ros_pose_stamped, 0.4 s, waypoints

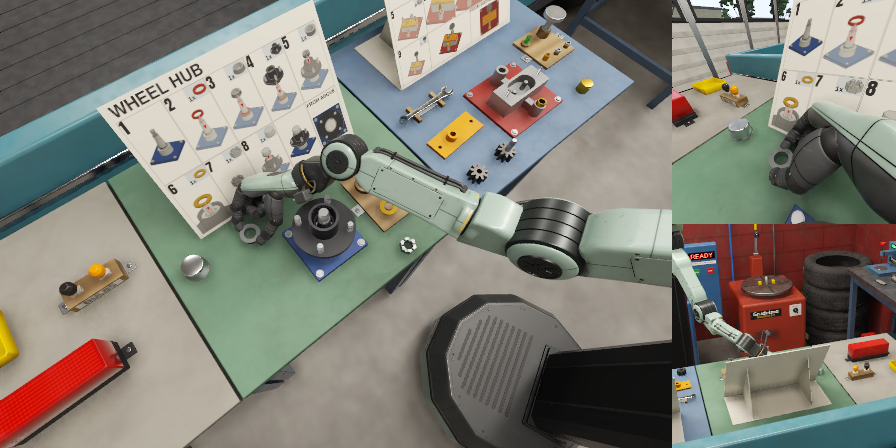R 837 157 22, 3 64 -77, 100 -5 0, 20, tips 20 28 149, 20 83 150, 8 52 83, -13 48 74. Camera 555 319 709, 18 -35 -92, -87 -49 1
pose: {position: {x: 0.8375, y: 0.1571, z: 0.0217}, orientation: {x: -0.681, y: -0.648, z: -0.247, w: 0.236}}
gripper: {position: 0.0198}
thumb: {thumb_x: 0.0195, thumb_y: 0.0285, thumb_z: 0.1486}
index: {index_x: 0.0202, index_y: 0.0827, index_z: 0.1501}
middle: {middle_x: 0.0082, middle_y: 0.0520, middle_z: 0.0830}
ring: {ring_x: -0.0132, ring_y: 0.0485, ring_z: 0.0739}

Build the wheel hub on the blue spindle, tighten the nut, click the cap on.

pose: {position: {x: 0.8238, y: 0.1499, z: 0.0752}, orientation: {x: -0.709, y: -0.617, z: -0.256, w: 0.227}}
gripper: {position: 0.0051}
thumb: {thumb_x: 0.0215, thumb_y: 0.0481, thumb_z: 0.1444}
index: {index_x: 0.0231, index_y: 0.0629, index_z: 0.1451}
middle: {middle_x: 0.0083, middle_y: 0.0522, middle_z: 0.0765}
ring: {ring_x: -0.0132, ring_y: 0.0497, ring_z: 0.0690}
